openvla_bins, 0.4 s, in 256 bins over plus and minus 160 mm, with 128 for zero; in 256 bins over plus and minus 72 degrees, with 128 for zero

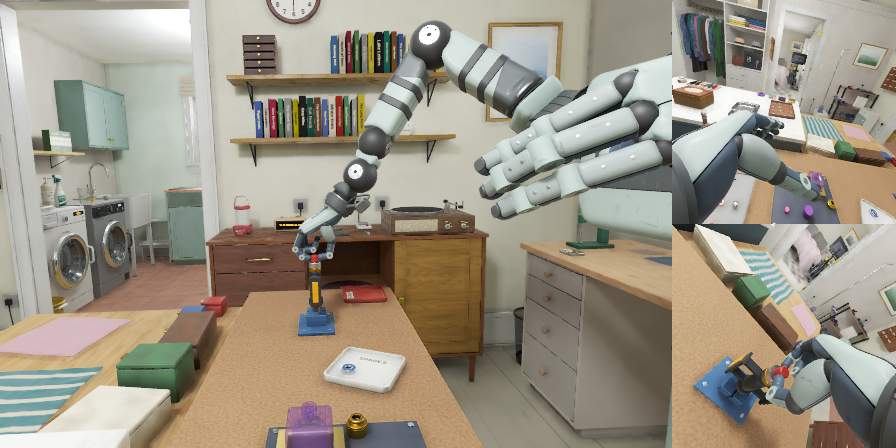R -44 79 856, 1 99 14, -100 2 -3, 4, tips 15 27 89, 15 52 90, 5 36 61, -9 34 54. L 133 -32 253, -41 37 83, 89 -4 46, 81, tips 13 10 103, 18 -89 104, 3 -89 105, -11 -90 102. Base. Camera 338, -2 -99 -14

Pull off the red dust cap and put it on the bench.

128 132 128 128 128 128 34 128 124 129 127 131 129 128 128 129 128 128 129 128 128 128 128 128 128 255 128 128 128 128 128 128 128 128 128 128 128 128 128 128 128
